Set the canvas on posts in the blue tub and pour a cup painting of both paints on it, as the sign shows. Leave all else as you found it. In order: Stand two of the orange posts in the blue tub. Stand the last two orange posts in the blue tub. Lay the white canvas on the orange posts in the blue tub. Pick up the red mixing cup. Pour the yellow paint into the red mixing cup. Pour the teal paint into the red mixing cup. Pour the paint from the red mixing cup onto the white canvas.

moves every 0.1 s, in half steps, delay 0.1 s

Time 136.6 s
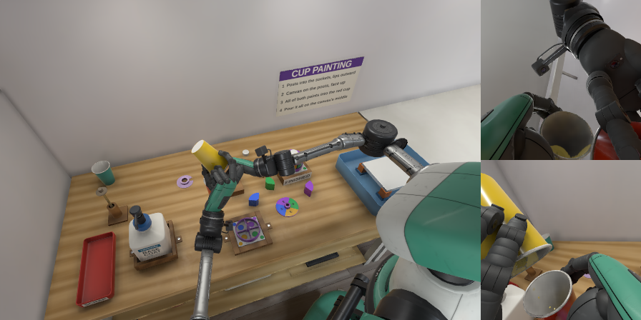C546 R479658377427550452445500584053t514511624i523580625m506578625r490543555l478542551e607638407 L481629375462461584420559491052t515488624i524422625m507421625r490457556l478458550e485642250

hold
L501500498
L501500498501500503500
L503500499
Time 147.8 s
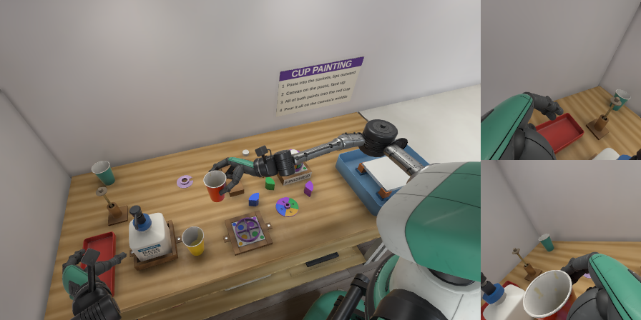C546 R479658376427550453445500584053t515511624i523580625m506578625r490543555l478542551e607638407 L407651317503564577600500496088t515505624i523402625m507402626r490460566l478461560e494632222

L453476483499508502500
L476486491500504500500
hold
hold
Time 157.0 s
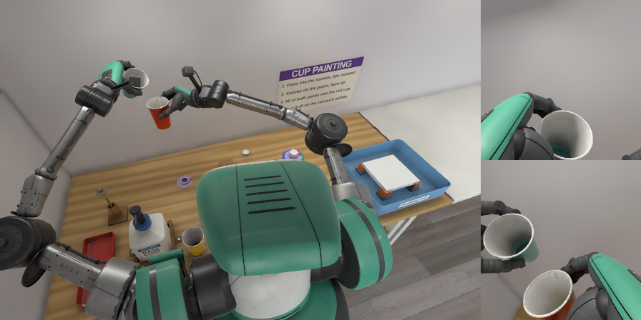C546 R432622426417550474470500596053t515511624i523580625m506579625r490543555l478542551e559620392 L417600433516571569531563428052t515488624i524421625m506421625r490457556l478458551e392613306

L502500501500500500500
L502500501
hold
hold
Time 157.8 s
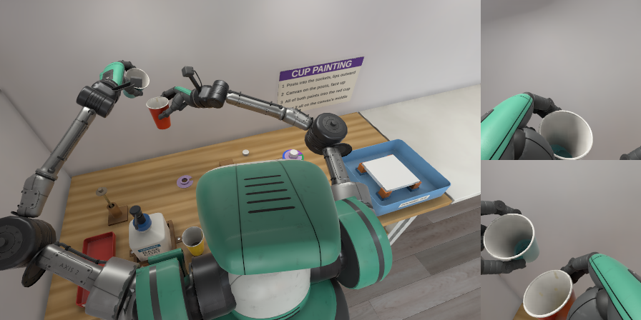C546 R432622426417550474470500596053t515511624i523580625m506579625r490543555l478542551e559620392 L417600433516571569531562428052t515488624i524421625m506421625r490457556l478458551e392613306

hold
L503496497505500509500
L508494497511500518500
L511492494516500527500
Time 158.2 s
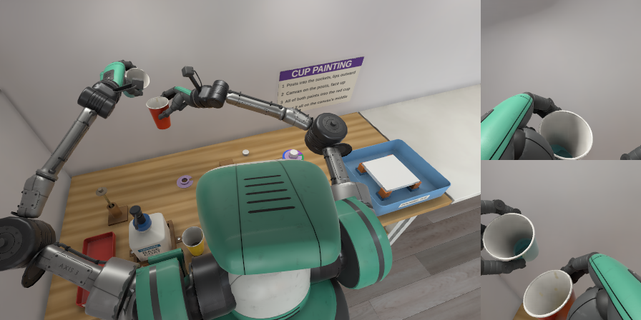C546 R432622426417550474470500596053t515511624i523580625m506579625r490543555l478542551e559620392 L418599433513570571528566430052t515488624i524421625m506421625r490457556l478458551e392613306

L515490491517500534500
L516488490520500538500
L518490490522500539500
Rt502509499i500496500 L517492492522500539500
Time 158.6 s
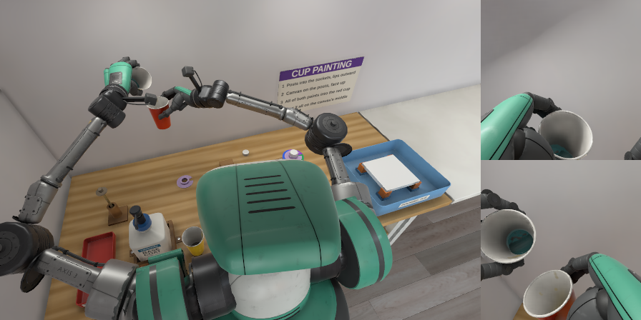C546 R432622426417550474470500596053t515511624i523580625m506579625r490543555l478542551e559620392 L420597431496560580509580441052t515488624i524421625m506421625r490457556l478458551e391614304

L515492491520500538500
L516492490520500538500
L516492490522500539500e494514493
L515496491522500539500e495514496
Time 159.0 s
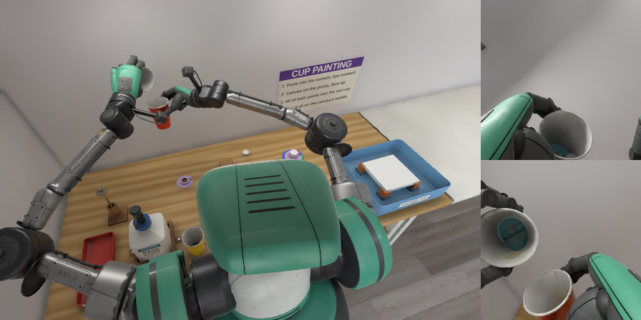C546 R432622426417550474470500596053t516512624i524581626m506579625r490543555l478542551e559621392 L423595430480540589481588456052t515488624i524422625m506421625r490457556l478458551e389619303

Rt500508500 L517496492522500539500
L518498490522500539500
L518500490522500539500t500490499i500505500m500506499
L518502490522500539500
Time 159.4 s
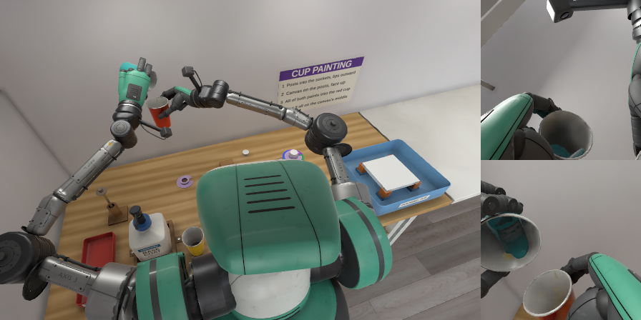C546 R432622426417550474470500596054t516511624i524581626m506579625r490543555l478542551e559620392 L426593428472521594459586469052t515488624i524422625m506421625r490457556l478458551e388622303

L516500490520500538500
L516500490520500538500
L515500491519500535500
L511502494516500527500
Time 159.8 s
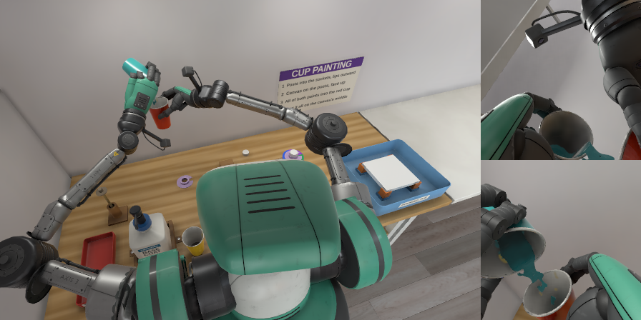C546 R432622426417550474470500596054t516511624i524581626m506579625r490543555l478542551e559620392 L430593426470495595434573483052t515488624i524422626m507421625r490457556l478458551e387628302

L508500497512500521500
Rt499509499 L505498498508500512500e500500500
L503500497504500506500
hold
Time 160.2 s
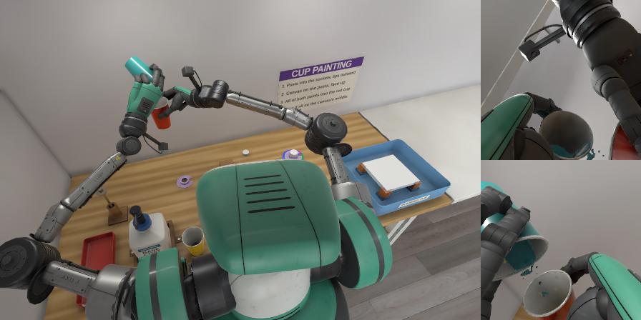C546 R432622426417550474470500596053t515511624i524581626m506579625r490543555l478542551e559620392 L431593425471485594427567488051t515488624i524422626m507421625r490457556l478458551e387629302

L501500498501500503500
hold
L500500500501500503500
hold
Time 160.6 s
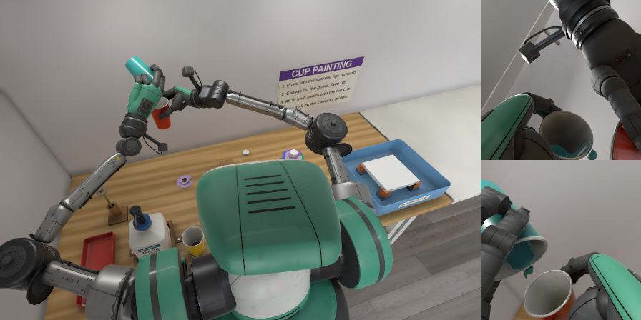C546 R432622426417550474470500596053t515511624i524581626m506579625r490543555l478542551e559620392 L431593425471484594425566488051t515488624i524422626m507421625r490457556l478458551e387630302

L503498499501500503500
L503498499501500503500
L503500499503500503500
hold
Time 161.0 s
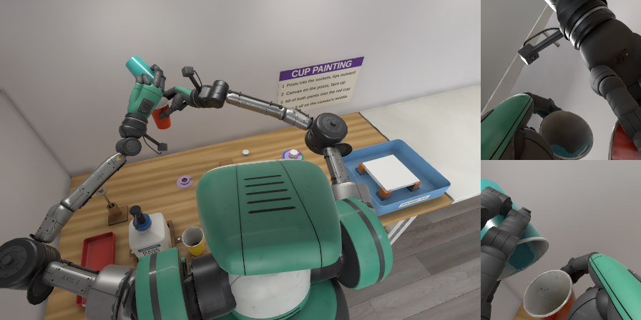C546 R432622426417550474470500596053t515511624i524581626m506579625r490543555l478542551e559620392 L432593425471483594424564489051t515488624i524422626m507421625r490457556l478458551e387630302

L501500498501500503500
L501498498501500503500
Rt501508500 L503498497501500503500
L503500499501500503500
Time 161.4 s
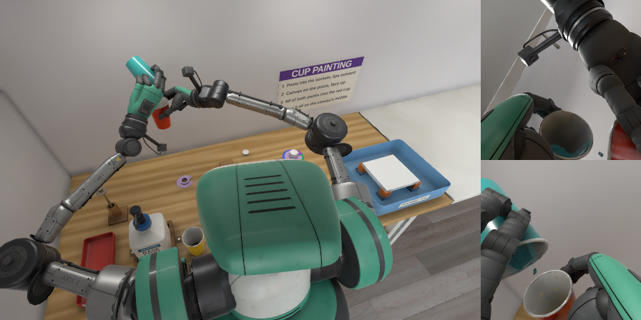C546 R432622426417550474470500596053t515511624i524581626m506579625r490543555l478542551e559620392 L432592425472481594423563489051t515488624i524422626m507421625r490457556l478458551e387630302

L503500499
L500500500502500501500
hold
hold
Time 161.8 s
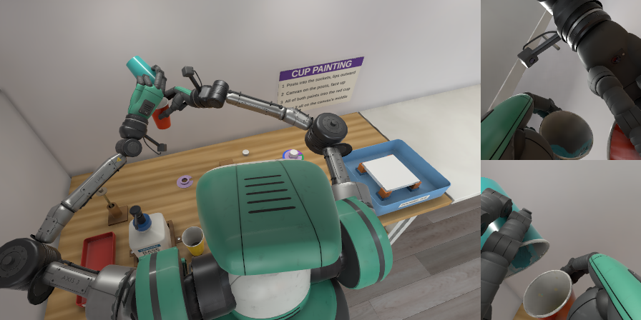C546 R432622426417550474470500596054t515511624i524580626m506579625r490543555l478542551e559620392 L432593425472480594422562490051t515488624i524422626m507421625r490457556l478458551e387630303

L501498498
hold
hold
hold
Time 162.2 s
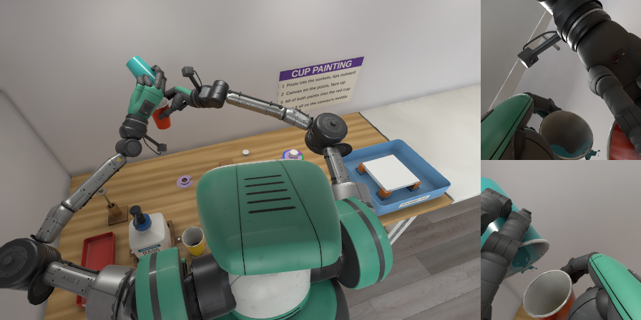C546 R432622426417550474470500596054t515511624i524580626m506579625r490543555l478542551e559620392 L432593425472480594422562490051t515488624i524422626m507421625r490457556l478458551e387630303

hold
hold
L503500499501500503500
hold
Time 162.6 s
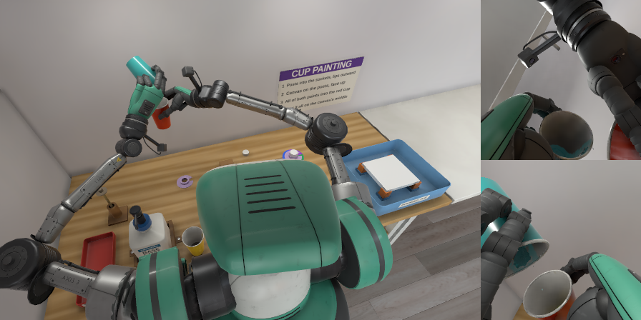C546 R432622426417550474470500596054t515511624i524580626m506579625r490543555l478542551e559620392 L432593425472480594422562490051t515488624i524422626m507421625r490457556l478458551e387630303

Rt502509500 L501500498501500503500
L501498498501500503500
L501498498503500503500
L503498499
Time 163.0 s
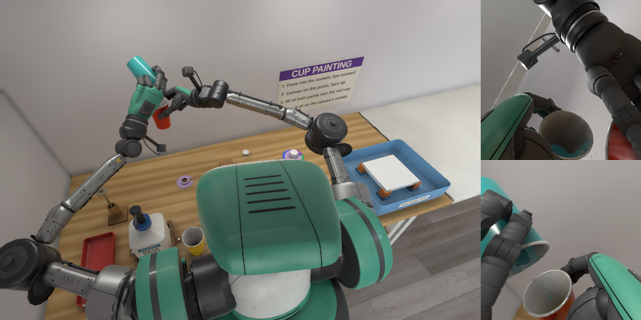C546 R432622426417550474470500596054t516511625i524581626m506579625r490543555l478542551e559620392 L432593424472478594421560491051t515488624i524422626m507421625r490457556l478458551e387631302

L503500499501500503500
L503498499501500503500
L501498498501500503500
L501500498501500503500
